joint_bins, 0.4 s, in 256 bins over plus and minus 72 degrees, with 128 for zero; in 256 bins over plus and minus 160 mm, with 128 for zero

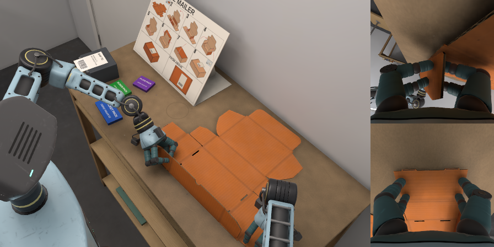R joints 80 49 -88 88 -96 84 35, 519 -255 16, 0 0 -100, -100 -6 0, 99, tips 19 -58 131, 19 57 131, -19 57 132, -19 -57 131. L joints 89 61 -113 111 -50 34 46, 429 90 31, 5 -76 -64, 90 31 -30, 2, tips 19 13 107, 19 -6 106, -19 -12 108, -19 6 106. Torso joints 675. Base. Camera 83 -454 1018, 39 50 -77, 79 -61 0

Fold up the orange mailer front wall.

128 128 128 128 128 128 128 220 128 128 128 128 128 128 128 128 128 128 127 128 137 123 119 124 131 129 168 8 128 129 128 128 127 129 128 126 130 128 129 129 128 128 128 128
